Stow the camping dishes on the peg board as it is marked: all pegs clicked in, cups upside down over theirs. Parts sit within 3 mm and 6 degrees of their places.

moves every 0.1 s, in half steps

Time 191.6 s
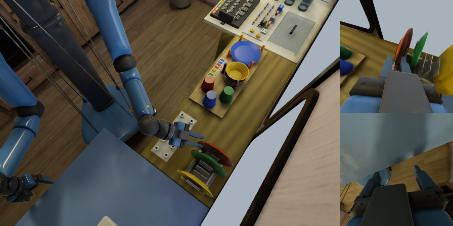C566 R356718265500600500422500438094e350682341 L528696305587546483471520406024e447674389

hold
hold
hold
hold
hold
hold
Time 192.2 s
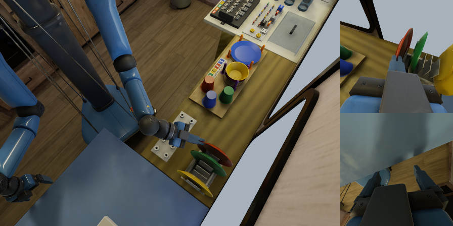C566 R356718265500600500422500438094e350682341 L528696305587546483471520406003e447674389

L497482503
L492462508
L488440509
L485426512
L483414515
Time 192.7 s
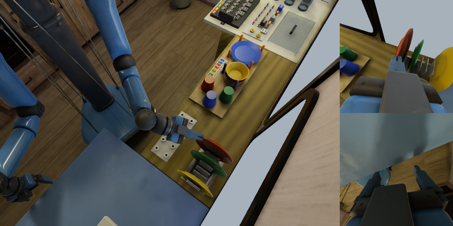C566 R356718264500600500422500438094e350682341 L525684307587546483471520406002e447675390

L482410517
L485408523498498501500
L492416531492496502500
L511450557483494505500
L533484584475490507500
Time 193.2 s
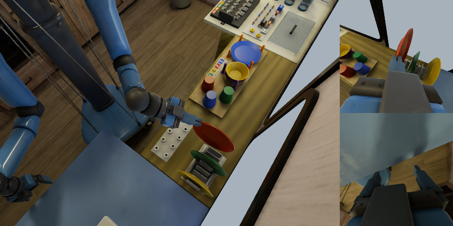C566 R356718264500600500422500438094e350682341 L523663315586547482473513405002e447675391

L544504594471488508500
L546512595469488508500
L544514594469488508500
L543514592469488508500
L543516592472488510500
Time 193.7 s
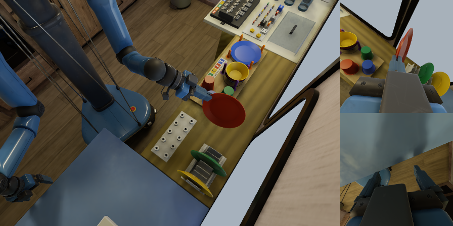C566 R356718265500600500422500438094e350682341 L535666342584549477483482403002e446681409

L544516594472488510500
L544516594469488508500
L544518594469488508500
L543522592469488508500
L543522590471490508500
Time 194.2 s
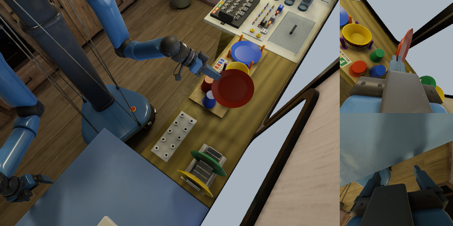C566 R356718265500600500422500438094e350682341 L546671365582549472495457410002e442684422

L543524590472490510500
L543528590472488510500
L543530590472488510500
L543530590471488508500
L543532590471488508500
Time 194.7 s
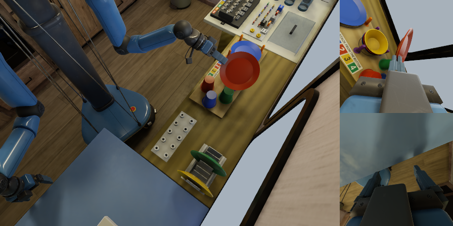C566 R356718265500600500422500438094e350682341 L559679393581548466510431428002e440684426

L542534588472490510500
L541534586472490510500
L541536586472488510500
L542536588473488509500
L540538589473488509500
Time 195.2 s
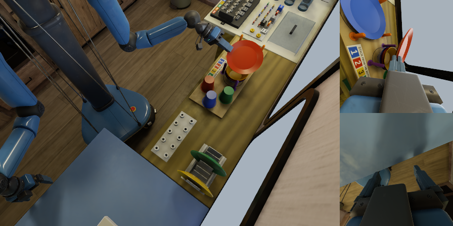C566 R356718265500600500422500438094e350682341 L570688415580545461522417449002e447683430

L540538587471490508500
L541538586471490508500
L539540585473490509500
L534542574477490508500
L524542550485492504500
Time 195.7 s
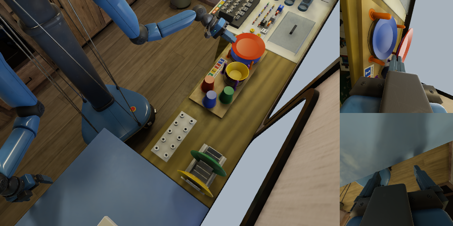C566 R356718265500600500422500438094e350682341 L582701441580541457534409477002e460679438

L511536526492496502500
L503520510
hold
hold
hold
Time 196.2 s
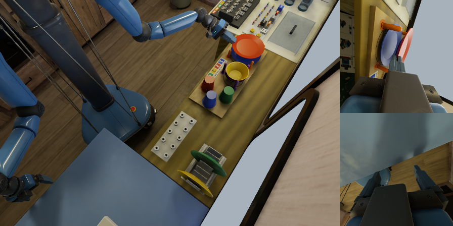C566 R356718264500600500422500438094e350682341 L584706444581540457535408481002e462678440

L500500500
hold
hold
hold
L502498499502500506500
L502502499504500509500
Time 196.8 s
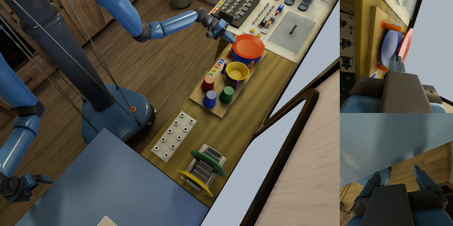C566 R356718265500600500422500438094e350682341 L584706444580542457537409480002e463678440

L502520501504500509500
L500536500503500505500
L500534500
L500526500501500502500
L500512500
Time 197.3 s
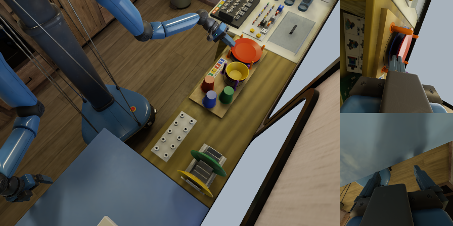C566 R356718265500600500422500438094e350682341 L584714444578548459542412477002e464678440

hold
hold
L498498501
hold
L498498501
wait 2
L500498500500500500510
L500498500500500500506
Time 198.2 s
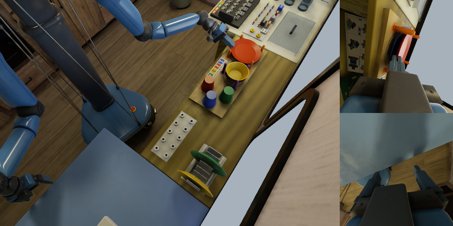C566 R356718265500600500422500438094e350682341 L584714444577548459542412477002e464678440

hold
hold
hold
hold
hold
hold
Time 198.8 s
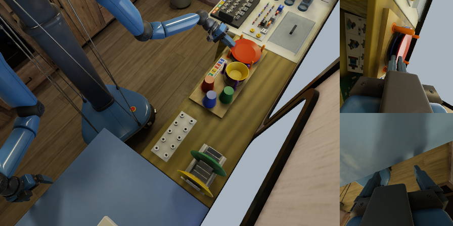C566 R356718265500600500422500438094e350682341 L584714444577548459542412477007e464678440

L498498501
L489494505
L478488512
L473482515
L475482515
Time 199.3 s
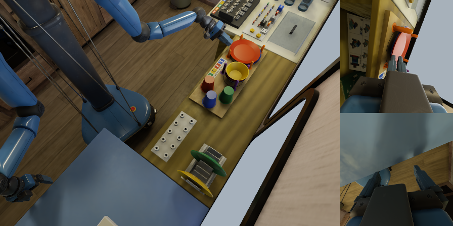C566 R356718265500600500422500438094e350682341 L579711447577548459542412477007e461679440

L486490508
hold
L500500500
hold
hold
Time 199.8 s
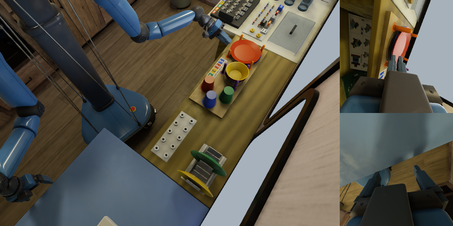C566 R356718265500600500422500438094e350682341 L578711447577548459542412477007e459679440

L498476499500500500517
L496452493501500498500
L487434474505502497500
L478426454512504497500
L467436432517508493500
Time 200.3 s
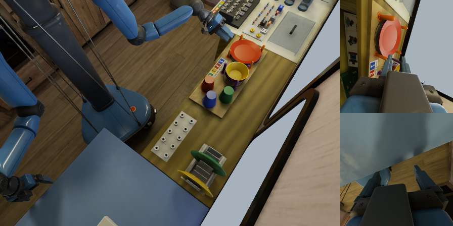C566 R356718265500600500422500438094e350682341 L575697442578548460540413473024e456681437

L461456415521510492500
L457470408523510492500
L455474407523510492500
L455476407522510490500
L455476407522510490500
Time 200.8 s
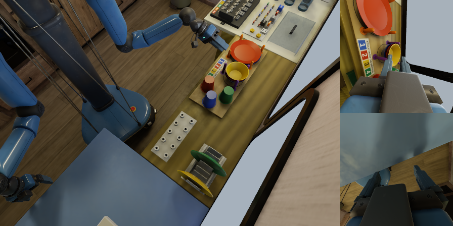C566 R356718265500600500422500438094e350682341 L562687414578551464529419449024e442684429

L455476407523510492500
L456476406523512492500
L456480406523512492500
L454482405523510492500
L454484405523510492500
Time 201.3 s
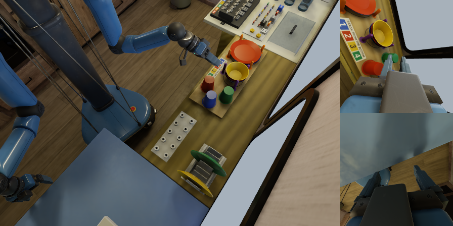C566 R356718265500600500422500438094e350682341 L549681388579552468517431429024e434684428

L454488405523510492500
L454492405523510492500
L454494405525512491500
L454496405525512491500
L454498405523510492500
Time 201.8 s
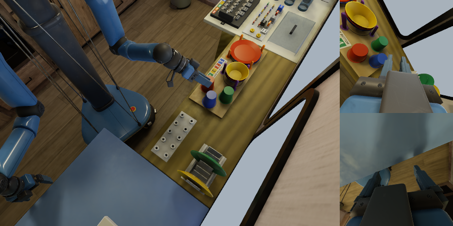C566 R356718265500600500422500438094e350682341 L536679361581552473504449414024e435684426

L453500403523510492500
L453502403523512492500
L454506405525512491500
L454508405525510491500
L454510405523510492500
